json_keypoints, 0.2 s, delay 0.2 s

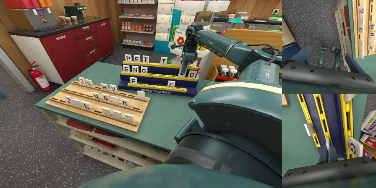R 350 -647 135, 0 0 -100, 60 -80 0, 6. L 448 106 307, 0 0 -100, 0 -100 0, 110. Base. Head -43 41. Camera 91 -57 471, 55 -51 -66, -68 -73 0
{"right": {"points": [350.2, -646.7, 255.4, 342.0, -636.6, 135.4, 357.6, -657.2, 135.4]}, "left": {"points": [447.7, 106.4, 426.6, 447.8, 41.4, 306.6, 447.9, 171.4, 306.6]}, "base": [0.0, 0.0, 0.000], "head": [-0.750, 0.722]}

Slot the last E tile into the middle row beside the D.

{"right": {"points": [350.8, -646.1, 244.7, 344.4, -638.3, 124.7, 356.5, -654.2, 124.7]}, "left": {"points": [447.6, 106.4, 426.6, 447.7, 41.4, 306.6, 447.9, 171.4, 306.6]}, "base": [0.2, 0.1, 0.000]}
